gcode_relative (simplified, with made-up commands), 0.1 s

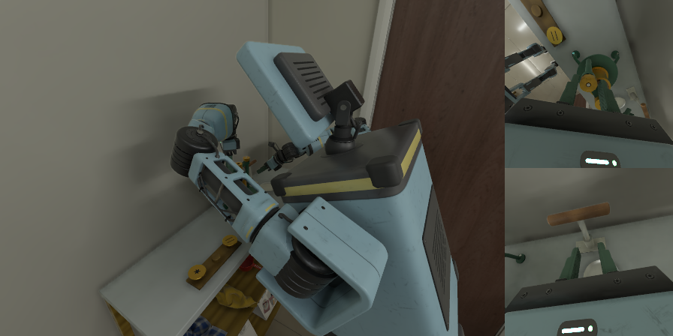R 604 -344 108, 76 13 -64, 17 -99 0, 33. L 524 -32 263, 0 0 -100, 80 -60 0, 36. Base. Camera -58 530 636, 58 -70 -43, -78 -63 -3

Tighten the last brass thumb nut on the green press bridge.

T2 G91 G1 X0.0 Y0.0 Z0.0 A-0.1 B0.0 C11.9 S36.2
